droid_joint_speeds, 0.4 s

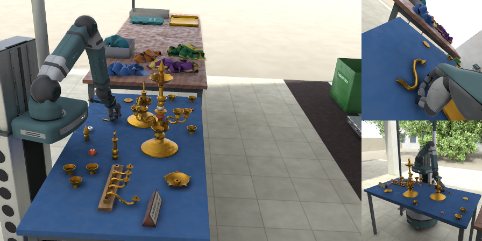R joints -82 47 121 -25 -1, 114 495 2, 1 0 -100, 12 99 0, 0, tips 17 39 105, 19 51 108, 6 44 68. Torso joints 582. Base. Camera 986 -1277 931, -25 87 -42, 96 29 4

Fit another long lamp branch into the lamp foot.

[-0.11, 0.02, 0.01, -0.02, 0.37, 1.00, 0.001, 0.003, 0.002, 0.000, 0.000, 0.000, 0.000, 0.000, 0.000, 0.000, 0.000, 0.000, 0.000]
